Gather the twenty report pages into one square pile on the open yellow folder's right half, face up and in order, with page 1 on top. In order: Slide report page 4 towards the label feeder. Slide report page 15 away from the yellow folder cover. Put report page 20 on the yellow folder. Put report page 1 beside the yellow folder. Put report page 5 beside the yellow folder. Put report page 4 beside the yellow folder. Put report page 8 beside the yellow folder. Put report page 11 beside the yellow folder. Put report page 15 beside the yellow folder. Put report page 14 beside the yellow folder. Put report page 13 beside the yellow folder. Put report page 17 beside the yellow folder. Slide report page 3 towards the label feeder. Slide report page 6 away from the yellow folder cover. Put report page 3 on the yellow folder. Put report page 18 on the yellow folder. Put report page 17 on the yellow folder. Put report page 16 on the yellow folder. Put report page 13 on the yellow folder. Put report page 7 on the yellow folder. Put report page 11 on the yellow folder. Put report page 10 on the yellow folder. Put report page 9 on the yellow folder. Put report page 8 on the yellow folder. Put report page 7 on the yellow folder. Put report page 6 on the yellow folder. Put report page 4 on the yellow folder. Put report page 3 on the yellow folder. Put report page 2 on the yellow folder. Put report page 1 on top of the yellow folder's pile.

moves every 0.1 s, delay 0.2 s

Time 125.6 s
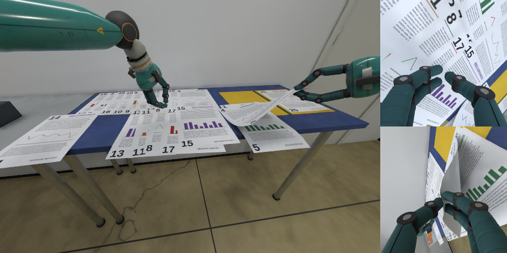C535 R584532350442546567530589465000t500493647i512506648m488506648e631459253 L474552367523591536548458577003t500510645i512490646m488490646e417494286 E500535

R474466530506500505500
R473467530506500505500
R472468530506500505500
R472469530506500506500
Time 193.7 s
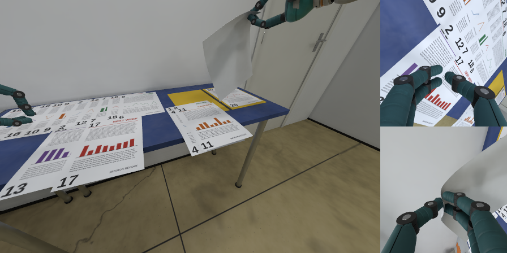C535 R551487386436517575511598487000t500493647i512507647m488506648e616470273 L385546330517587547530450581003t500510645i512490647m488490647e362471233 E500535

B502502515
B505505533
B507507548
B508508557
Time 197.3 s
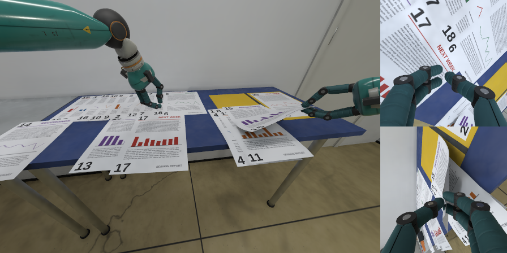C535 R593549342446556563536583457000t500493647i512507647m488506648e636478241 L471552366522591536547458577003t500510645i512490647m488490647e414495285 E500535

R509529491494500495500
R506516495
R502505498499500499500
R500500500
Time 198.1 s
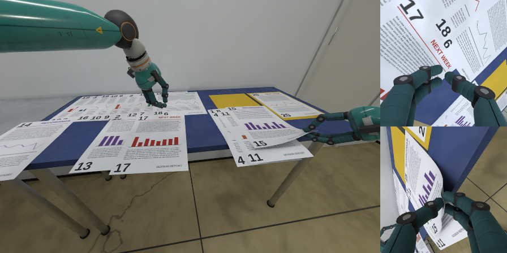C535 R598565336452567557543574449000t500493647i512507647m488506648e635482243 L474552367522591536548458577003t500510645i512490647m488490647e416495286 E500535

R501500500
hold
hold
hold
R500501500
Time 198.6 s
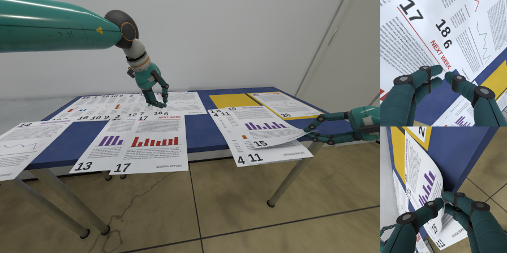C535 R599565336452567557543574449000t500493647i512507647m488506648e635482243 L474552367522591536547458577003t500510645i512490647m488490647e416495286 E500535

R499502499
R499502500t500503498i500499499m500498498
R500501500t500497499i500504500m500504499
Rt500492499i500507500m500508499
Rt500492499i500508499m500509499
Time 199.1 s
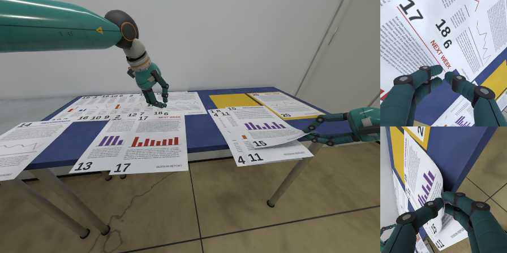C535 R598566336452567557543574449000t500492647i512507647m488506647e635482243 L474552367522591536548458577003t500510645i512490647m488490647e417495286 E500535

Ri500505500m500506500
hold
Ri500501500
R502499498
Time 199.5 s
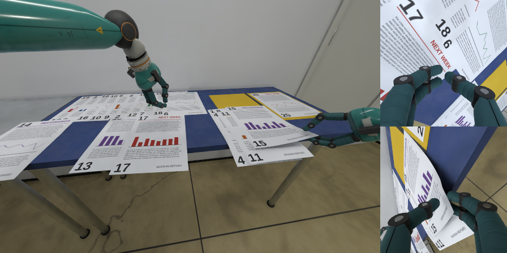C535 R599566336452567557543574449013t500484645i512514647m488514646e635482243 L474552367522591536548458577003t500510645i512490647m488490647e417495286 E500535

R511498487
R521496474501500501500t500498500i500503500m500503500
R525490470503499503500
R524482472505497504500t500498500i500502500m500502500
R521476475507497506500
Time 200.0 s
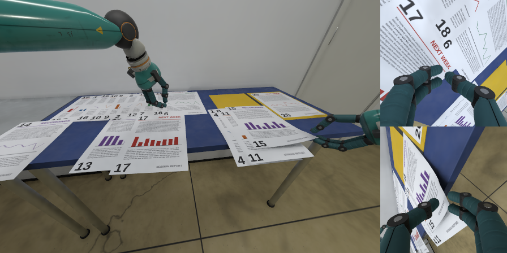C535 R603565330452566557543575449014t500484645i512515646m488515647e637481237 L474552367522591536547458577003t500510645i512490647m488490647e417495286 E500535

R519474478508497507500
R511483487505498505500
hold
hold
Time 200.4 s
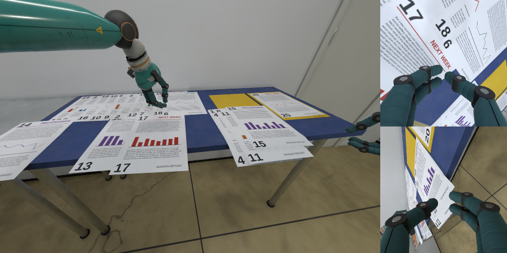C535 R613555319444556561538583459018t500482645i512517647m488517647e641477223 L474552367522591536547458577003t500510645i512490647m488490647e417495286 E500535

hold
R500500499
hold
hold
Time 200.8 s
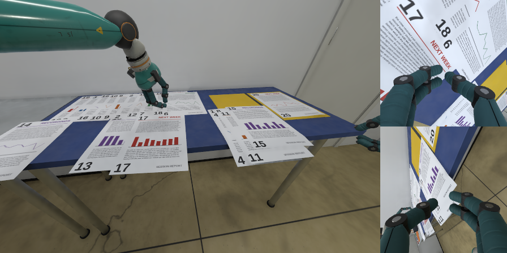C535 R614554318443554562537584460018t500482645i512517647m488517647e641477222 L474552367522591536547458577003t500510645i512490647m488490647e417495286 E500535

B499502499
B498506498
L500500500 B497509497
R499499500 B497511497
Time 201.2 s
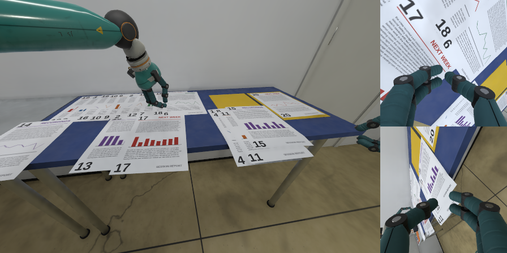C535 R614554318443554562537584460018t500482645i512517647m488517647e641477222 L474552367522591536548458577003t500510645i512490647m488490647e416495286 E500535

B496514496
B495516495
B494519494
B493522494
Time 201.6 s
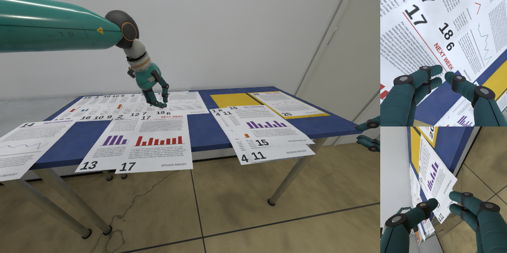C535 R614554318443554562537584460018t500482645i512517647m488517647e641477222 L474552367522591536548458577003t500510645i512490647m488490647e417495286 E500535

B493524493
B492526492
B491528491
B491530491
